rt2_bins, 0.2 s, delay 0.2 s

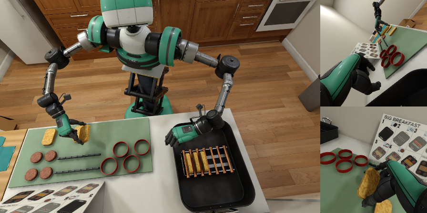R 579 -108 114, -11 43 -90, 89 44 10, 65, tips 15 -8 124, 15 100 125, 6 45 64, -10 43 56, -22 42 51. L 506 344 155, 42 -23 -88, -32 87 -38, 21, tips 15 -22 124, 15 -72 126, 6 -43 74, -10 -40 66, -21 -40 59. Base. Camera 721 369 846, -48 -17 -86, -30 95 -2

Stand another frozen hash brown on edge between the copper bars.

0 123 160 139 155 135 130 121 128 129 128 128 128 128 128 128 128 128 128 128 128 128 128 126 93 140 117 118 127 199 128 128 128 128 128 128 128 128 128 128 128 128 128 128 128 128 128 128
